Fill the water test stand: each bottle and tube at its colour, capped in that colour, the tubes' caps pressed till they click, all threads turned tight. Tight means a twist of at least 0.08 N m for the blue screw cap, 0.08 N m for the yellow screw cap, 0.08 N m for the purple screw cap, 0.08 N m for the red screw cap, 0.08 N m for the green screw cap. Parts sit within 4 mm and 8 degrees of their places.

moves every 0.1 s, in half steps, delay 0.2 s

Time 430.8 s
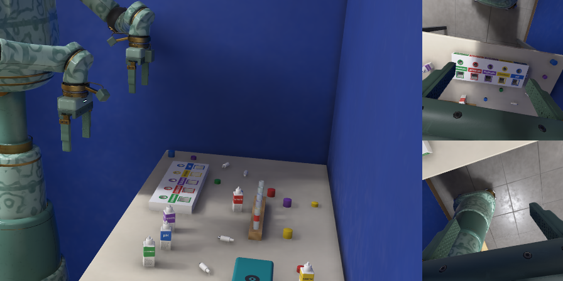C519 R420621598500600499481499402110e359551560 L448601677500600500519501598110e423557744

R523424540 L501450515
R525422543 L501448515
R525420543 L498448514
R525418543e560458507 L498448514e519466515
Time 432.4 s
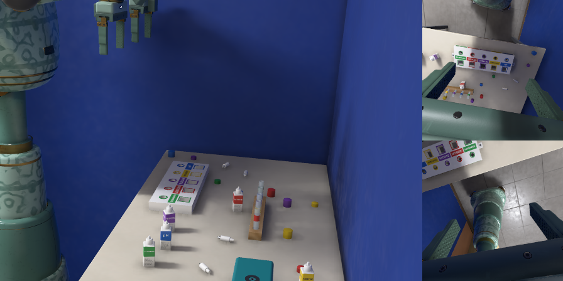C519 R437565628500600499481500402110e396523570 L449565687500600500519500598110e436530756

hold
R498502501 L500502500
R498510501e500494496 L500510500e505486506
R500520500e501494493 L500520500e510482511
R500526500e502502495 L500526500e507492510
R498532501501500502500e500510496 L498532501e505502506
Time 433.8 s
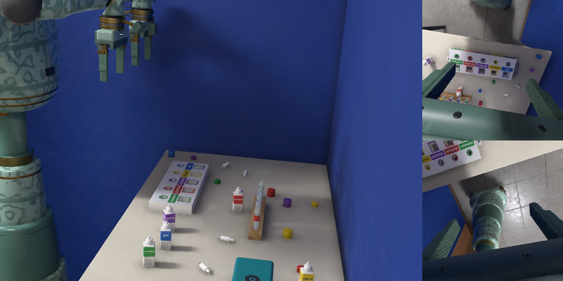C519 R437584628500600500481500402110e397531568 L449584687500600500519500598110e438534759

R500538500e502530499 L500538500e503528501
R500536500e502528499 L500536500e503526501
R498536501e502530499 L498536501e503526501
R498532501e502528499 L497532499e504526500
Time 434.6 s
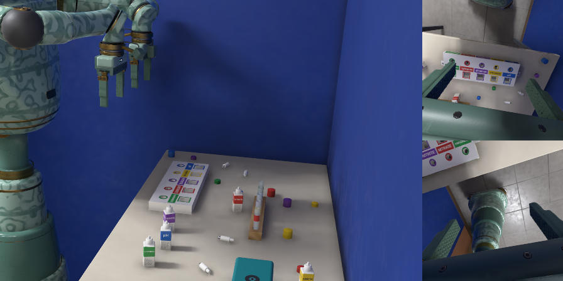C519 R437601628500600500481500402110e398545568 L449601687500600500519500598110e440547759

R498544501e504536498 L498542501e504534500
R500540500e504536498 L498540501e504532500
R500536500e504532498 L500536500e504530500
R498534501e504530498 L500534500e504528500
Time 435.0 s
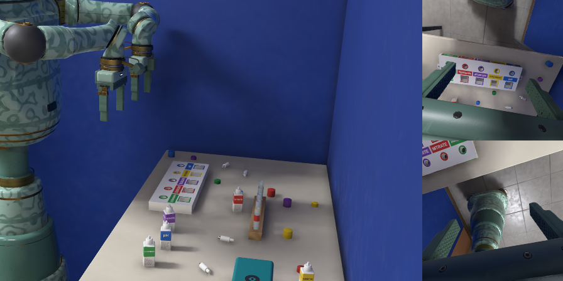C519 R437611628500600500481500402110e398554567 L449611687500600500519500598110e441555759

R498534501e504530498 L498534501e504528500
R500534500e504528498 L498534501e504526500
R500534500e504528498 L498534501e506526499
R498538501e505532497 L500538500e506530499
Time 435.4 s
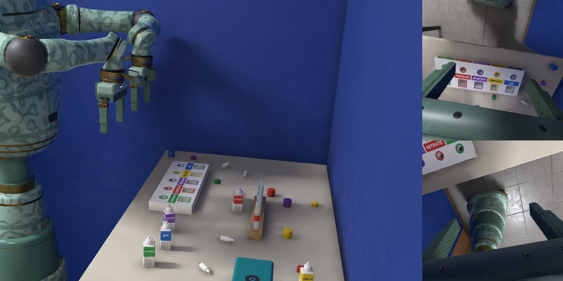C519 R437619628500600500481500402110e399561567 L449619687500600500519500598110e442561759

R498538501e505534497 L500538500e506532499
R500534500e505530497 L500534500e506528499
R499536498e505530497 L498536501e506528499
R497540499e505532497 L498540501e508528498
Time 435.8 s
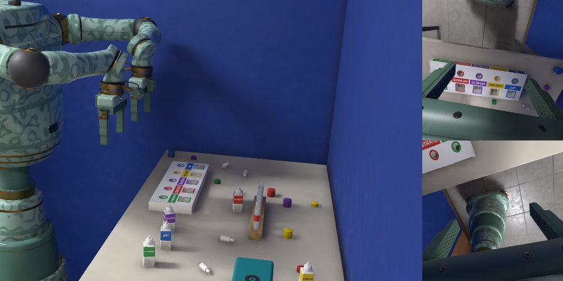C519 R437628628500600500481500402110e400568566 L449627687500600500519500598110e443568759

R498540501e507532496 L500540500e508528498
R500536500e507530496 L499536498e508528498
R500530500e507526496 L498530501e508524498
R498522501e505520497 L498524501e506516499
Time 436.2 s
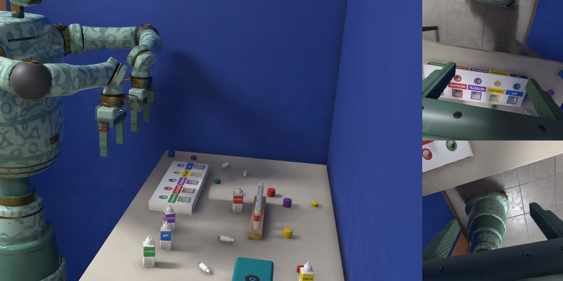C519 R437636628500600500481500402110e402575565 L449636687500600500519500598110e445574759

R498514501e504510498 L498514501e504506498
R498508501e502500499 L498506501e501498497
Re500496500 Le501496497
hold
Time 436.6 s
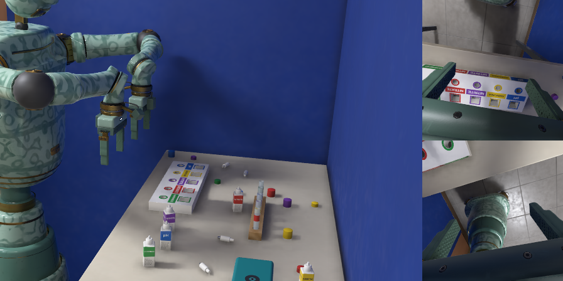C519 R437642628500600500481500402110e403579565 L449642687500600500519500598110e446577759

hold
hold
B501499500
B503497501
B506494501
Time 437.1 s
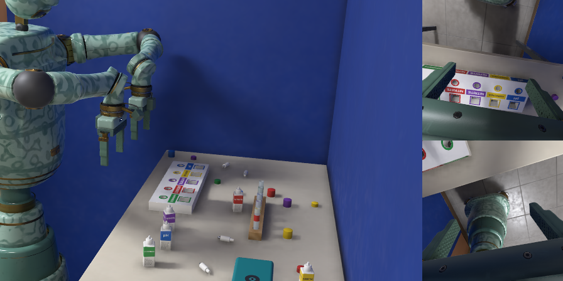C519 R437642628500600500481500402110e403578565 L449642687500600500519500598110e446577759

B510491502
B513488503
B516485503
B519483504
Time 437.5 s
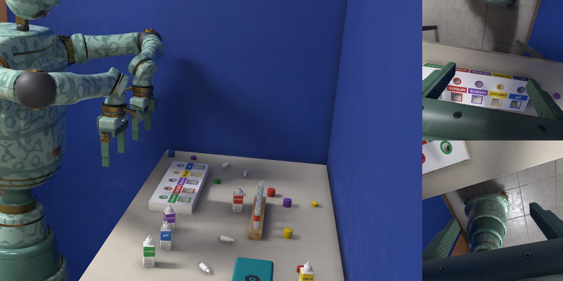C519 R439642626500600500481500402110e406578562 L451642685500600500519500598110e448577756

B521481504
B522479505
B523478505
B525478505
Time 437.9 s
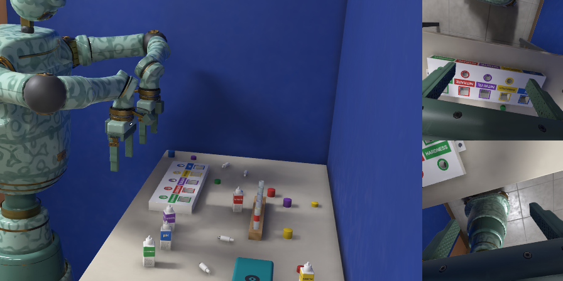C519 R447642618500600500482500402110e413578554 L457642677500600500518500598110e453577749

B526477505
B525477505
B525476505
B524477505
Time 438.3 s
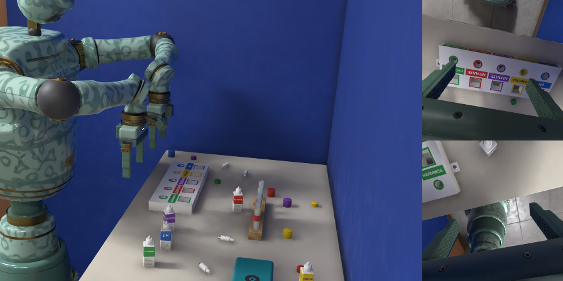C519 R457642607500600500484500401110e424578543 L466642667500600500516500599110e461577738

B523479505
B521481505
B519483504
B517485503
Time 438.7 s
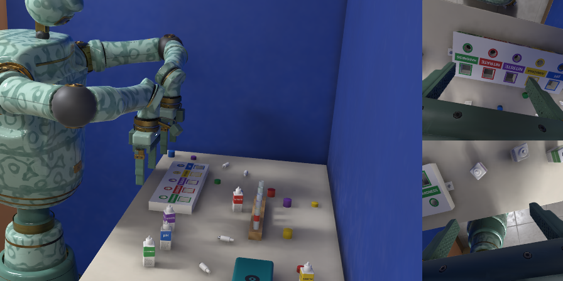C519 R466642597500600500485500401110e435578533 L475642656500600500515500599110e469577728

B514487503
B510490502
B507493501
hold
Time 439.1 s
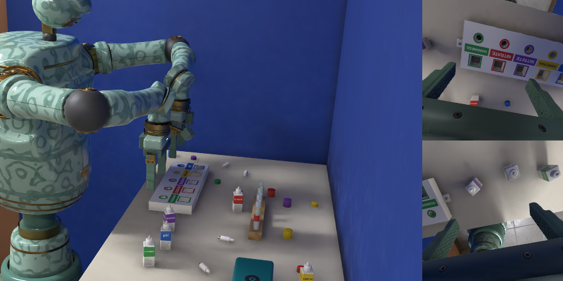C519 R473642590500600500486500401110e443578525 L482642650500600500513500599110e474577721

hold
hold
hold
L499500498
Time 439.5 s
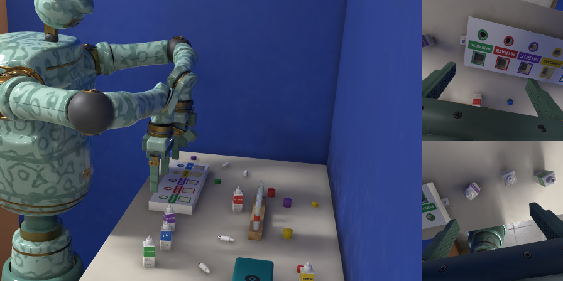C519 R475642589500600500487500401110e445578524 L483642648500600500513500599110e476577720

hold
hold
hold
R498508474500496500460
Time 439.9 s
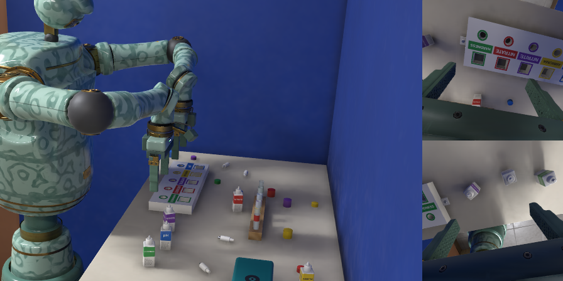C519 R475642589500600500487500401110e445578524 L483642648500600500513500599110e476577720

R497520445500492500460
R494532420500484500460
R491540401500476500475
R491546396499474498500
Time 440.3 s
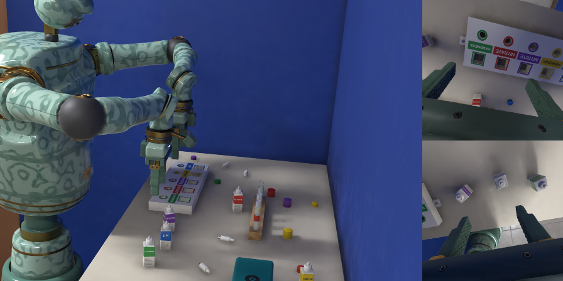C519 R475645581500600500491500400060e441580519 L483642648500600500513500599110e476577720

R493548404499476498500
R495546430500482500500
R496538457500488500500
R499522480
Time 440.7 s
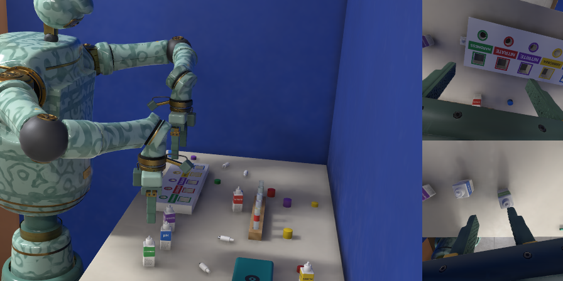C519 R473656559500600500510500400046e425588507 L483642648500600500513500599110e476577720

hold
hold
R498498501
hold
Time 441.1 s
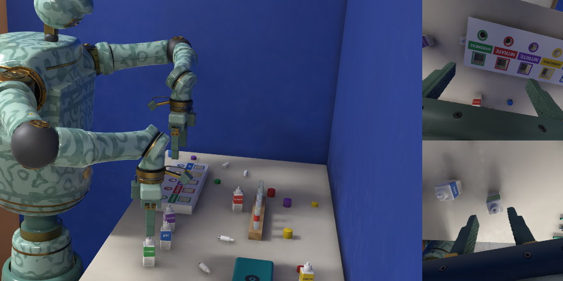C519 R473660555500600501513501401046e422591505 L483642648500600500513500599110e476577720

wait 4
R499514498
R500532496500498500500
R500548496
R501554497499498498500
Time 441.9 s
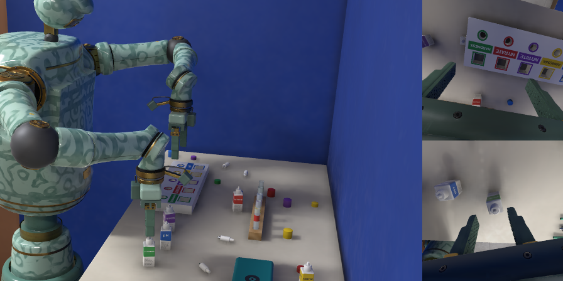C519 R472661555500600500513500401046e422592506 L483642648500600500513500599110e476577720

R500544500
R498528501500500500500
R498512501
R500502500
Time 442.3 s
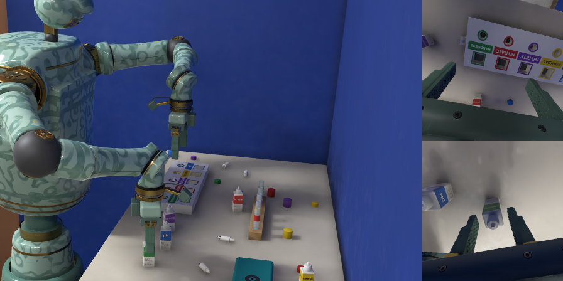C519 R473672554500600500515500401046e422597506 L483642648500600500513500599110e476577720

R500500500
hold
R498498501500500500460
R498498501500500500460
R500498500500500500460
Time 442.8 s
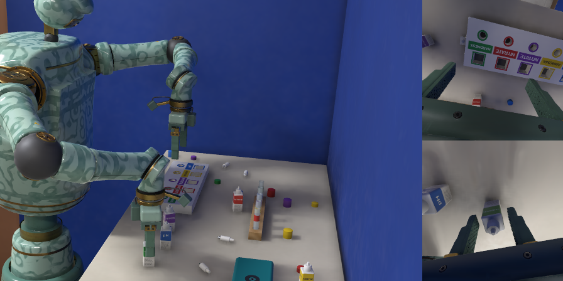C519 R473673554500600500515500401046e422597507 L483642648500600500513500599110e476577720

hold
R500496500 L500500504
R500472504 L506500524500496500500
R501444511 L514498549500490500500
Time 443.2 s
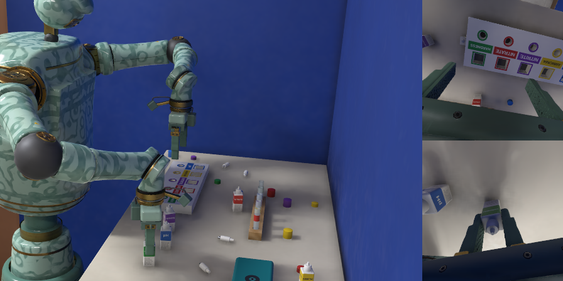C519 R473673554500600500515500401027e423597507 L483642648500600500513500599110e476577720

R504420534 L523498578500480500500
R510410558500502500500 L527500601500470500500
R515422580498504501500 L528500607500462500500
R518438599498506501500 L532500610502454499500
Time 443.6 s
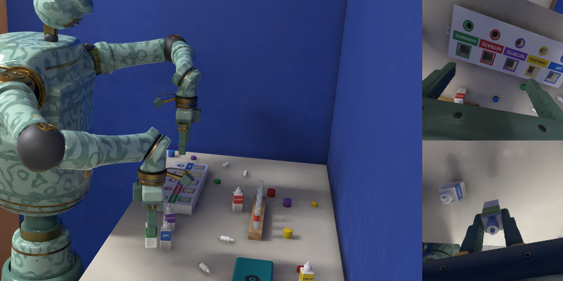C519 R474660559501600500514500401027e424593507 L487642661500600500502500600110e472577729

R520456609500510500500 L532500610502450499500
R520468613503512501500 L531498608502450499500
R521482615503512501500 L529498604500458500500
R522492617502514499500 L528500598500468500500
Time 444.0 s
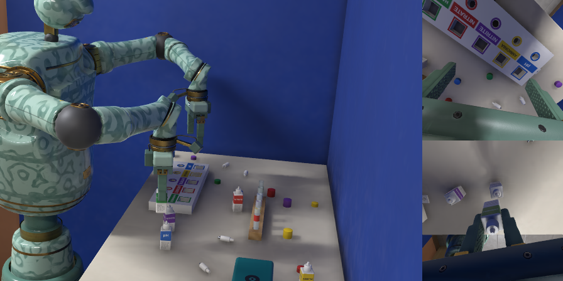C519 R478647582500600499508499400027e440585518 L494642685500600500467500594110e460578746

R522502617502514499500 L522500577502478499500
R522510617502514499500 L513498552502486499500
R522522617502514499500 L507498526
R520532613502512499500
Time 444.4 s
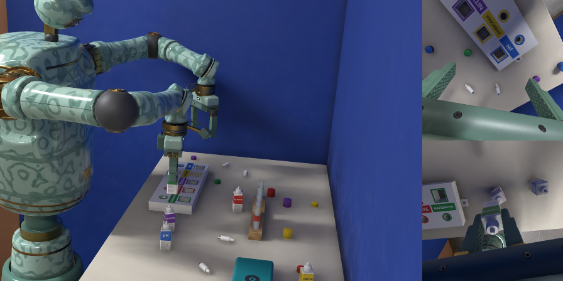C519 R484646607500600499498499400027e455581538 L500642704500600500447500585110e450579756

R519544605502510499500
R517554593501508497500
R512556562
R507548530502502499500
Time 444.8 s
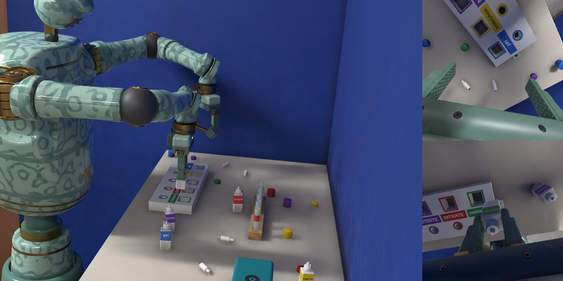C519 R488654632499600499489499401027e463585563 L501642706500600500446500584110e449580757

R503530510
hold
hold
hold
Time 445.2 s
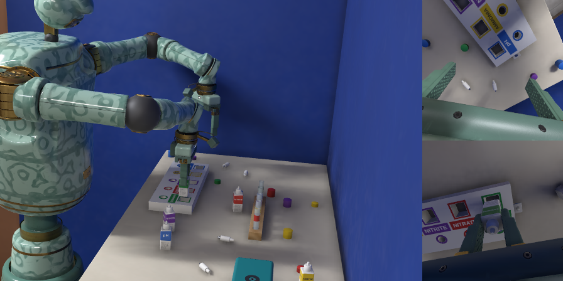C519 R490663638500600500487499401027e464592573 L501642706500600500446500584110e449580757

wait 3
R499500498
hold
hold
R500498500
hold
R500504500
R503514501501502497500
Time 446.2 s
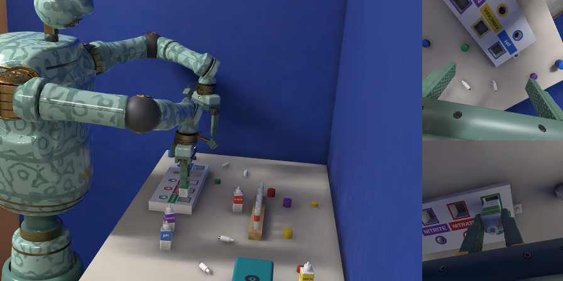C519 R490663638500600500487500401027e464592572 L501642706500600500446500584110e449580757

R503520501
R500520500
R499520498
R499524498
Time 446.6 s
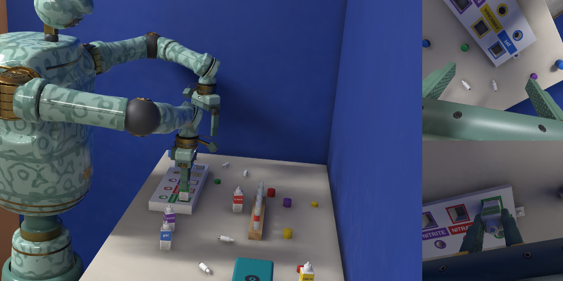C519 R490666638501600500487500401027e464594573 L501642706500600500446500584110e449580757

R500522500
R500516500
R500510500
R500504500
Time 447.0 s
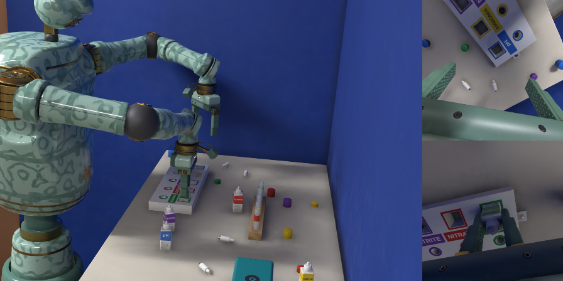C519 R490671638501600500487500401027e463597573 L501642706500600500446500584110e449580757

hold
hold
R500502500500500500513 L500500500500500500460
L500500500500500500460
L500498500500500500460
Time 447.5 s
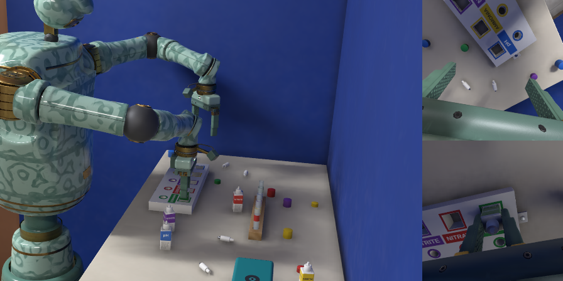C519 R490672638501600500487500401027e463598573 L501642706500600500446500584110e449580757

L498498501500500500472
hold
hold
R497482499
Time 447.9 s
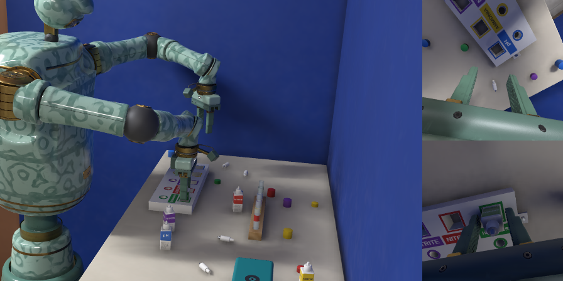C519 R490673638501600500487500401040e463598574 L501642706500600500446500584046e449580757

R497454499
R500422496500502500500 L496500484500502500500
R501398488500504500500 L491504457500506500500
R501398463500506500500 L486508426500516500500
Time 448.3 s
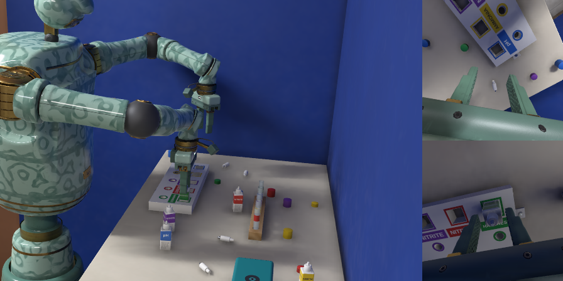C519 R490666638501600500486500401040e464595573 L501642706500600500446500584046e449580757

R505414427498512501500 L482510396500528500500
R508438399498518501500e484460412 L480512382500540500500
R511456382501522502500 L477514377500552500500
R509472374501528502500 L475514378500564500500
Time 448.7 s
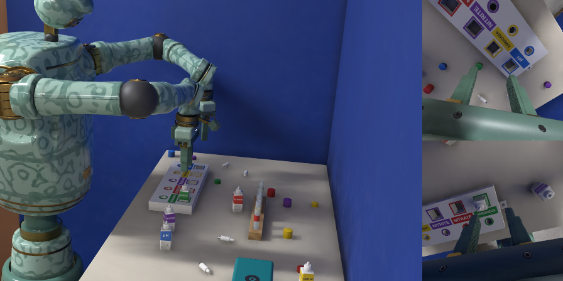C519 R491645627502600500479500402040e463581563 L498644688500600500460500592046e457579750

R509482374498532501500 L477514381500572500500
R509490374498534501500 L477516381498580501500
R509494374499536503500 L480514382498584501500
R510498371499538503500 L479516380500586500500
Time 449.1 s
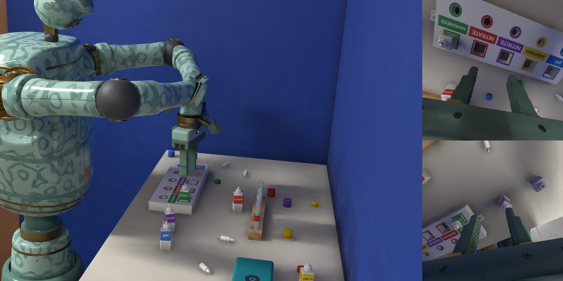C519 R493639600502600500459501409040e456576541 L492648661500600501510499599046e471581732

R510500371498536501500 L478518379500584500500
R508504372498534501500 L478518379497578499500
R509506374498530501500 L480518382497568499500
R511508377500524500500 L479520385500556500500
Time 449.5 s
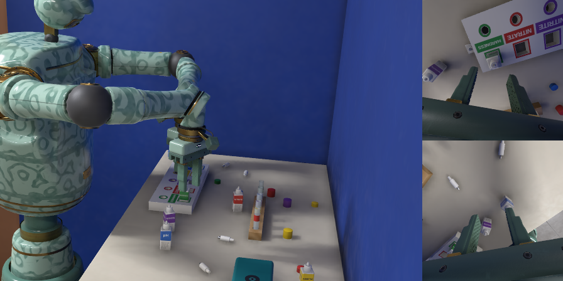C519 R495639571501600500435501424040e444575524 L487652634499600501568500573046e479586709

R509510378500518500500 L480524387500544500500e489538388
R507508393498514501500 L483526403497532499500
R506506420497508499500 L488524430497520499500
R504504455497504499500 L494518463499510498500
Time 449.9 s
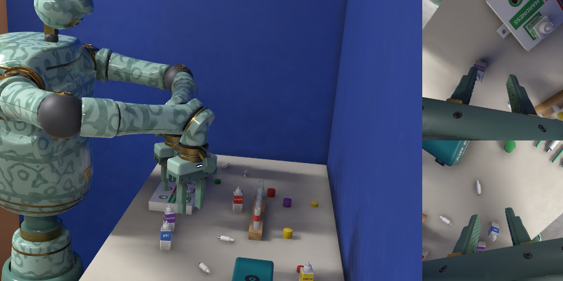C519 R497641543500600501423501436040e433578513 L482657609499600501591501541046e479594683

R502500483 L498508488
hold
hold
R498500501 L501500502
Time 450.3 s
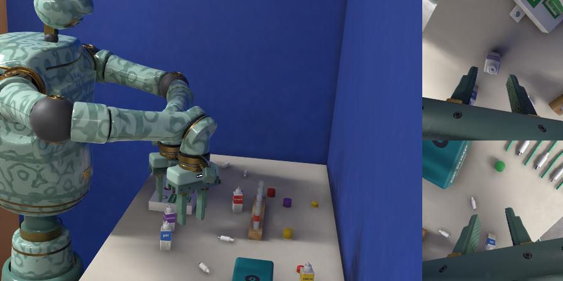C519 R498642535500600500421500439040e430579511 L480660601500600501594500534046e476598673

hold
hold
R499498503
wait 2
R498500501
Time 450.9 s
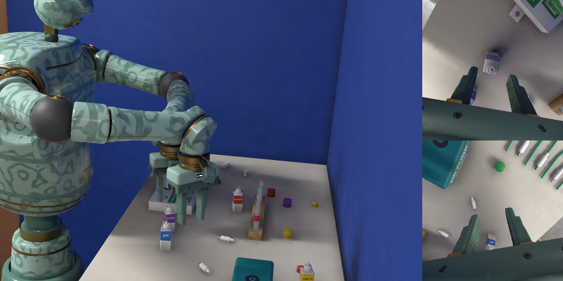C519 R498642535500600500421500439040e430579511 L481660601500600500594500535046e476598673

hold
L500502500
L497514499
L495530498
L495546498
L497552499
